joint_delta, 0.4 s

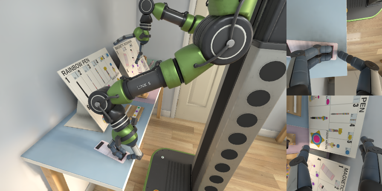R joints -10 -17 124 4 -105 -10, 428 -126 270, 61 29 -74, 70 24 67, 126, tips 0 -75 146, 12 74 147, -12 74 147. L joints 12 -8 71 -16 -100 -22, 281 293 2, 0 0 -100, -98 22 0, 13, tips 0 16 129, 12 -14 130, -12 -14 130. Torso joints 809. Base. Camera 148 610 463, 20 -84 -50, -96 -26 4

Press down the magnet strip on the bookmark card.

R482492488513532512500 L502497510503492504503t500502500i500497501m500495501 B500500500
